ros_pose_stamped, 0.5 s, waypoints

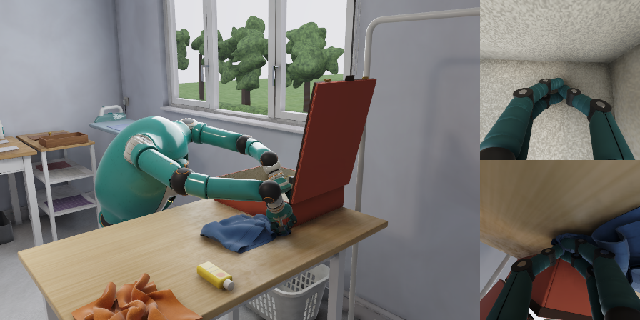R 687 -276 26, 14 61 -78, -93 -20 -31, 0, tips 0 -3 144, 12 10 145, -12 7 147. L 685 -126 26, 47 -28 -84, -54 -84 -2, 0, tips 0 6 144, 12 -3 146, -12 -2 141. Base. Camera 909 -1606 624, -27 93 -25, 96 28 -1
right_pose: {position: {x: 0.6871, y: -0.2756, z: 0.0261}, orientation: {x: -0.763, y: 0.557, z: 0.131, w: 0.301}}
right_gripper: {position: 0.0000}
right_thumb: {thumb_x: 0.0000, thumb_y: -0.0032, thumb_z: 0.1438}
right_index: {index_x: 0.0115, index_y: 0.0105, index_z: 0.1445}
right_middle: {middle_x: -0.0115, middle_y: 0.0066, middle_z: 0.1470}
left_pose: {position: {x: 0.6847, y: -0.1258, z: 0.0263}, orientation: {x: 0.919, y: -0.271, z: 0.277, w: 0.072}}
left_gripper: {position: 0.0000}
left_thumb: {thumb_x: 0.0000, thumb_y: 0.0060, thumb_z: 0.1437}
left_index: {index_x: 0.0115, index_y: -0.0029, index_z: 0.1456}
left_middle: {middle_x: -0.0115, middle_y: -0.0018, middle_z: 0.1411}
base: {forward: 0.0000, left: 0.0000, turn_left: 0.000}

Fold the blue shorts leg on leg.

right_pose: {position: {x: 0.6877, y: -0.2758, z: 0.0262}, orientation: {x: -0.830, y: 0.424, z: 0.060, w: 0.358}}
right_thumb: {thumb_x: 0.0000, thumb_y: 0.0200, thumb_z: 0.1286}
right_index: {index_x: 0.0115, index_y: -0.0056, index_z: 0.1367}
right_middle: {middle_x: -0.0115, middle_y: -0.0169, middle_z: 0.1343}
left_pose: {position: {x: 0.6809, y: -0.1278, z: 0.0043}, orientation: {x: 0.922, y: -0.272, z: 0.267, w: 0.072}}
left_thumb: {thumb_x: 0.0000, thumb_y: 0.0056, thumb_z: 0.1432}
left_index: {index_x: 0.0115, index_y: -0.0026, index_z: 0.1455}
left_middle: {middle_x: -0.0115, middle_y: -0.0058, middle_z: 0.1460}
